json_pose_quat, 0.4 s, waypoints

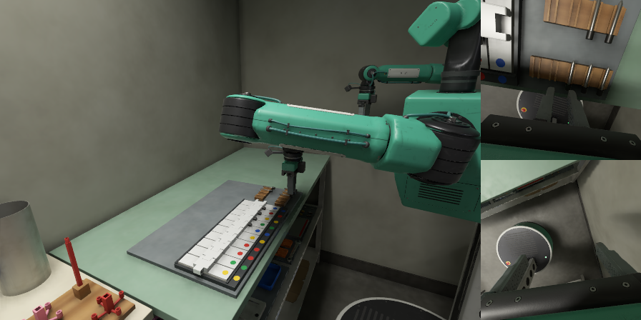R 361 -453 266, 0 0 -100, 0 -100 0, 110. L 475 71 62, 0 1 -100, 17 -98 -1, 21. Base. Camera 84 869 465, 59 -75 -30, -79 -61 -4
{"right": {"position": [0.361, -0.453, 0.266], "rotation": [0.001, -1.000, 0.000, 0.001], "gripper": 0.110}, "left": {"position": [0.475, 0.071, 0.062], "rotation": [0.003, -0.996, -0.087, -0.001], "gripper": 0.021}, "base": [0.000, 0.000, 0.000]}

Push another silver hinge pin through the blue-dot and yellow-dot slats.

{"right": {"position": [0.360, -0.451, 0.267]}, "left": {"position": [0.476, 0.059, 0.056], "rotation": [0.000, -0.996, -0.087, -0.001]}, "base": [0.000, 0.000, -0.001]}
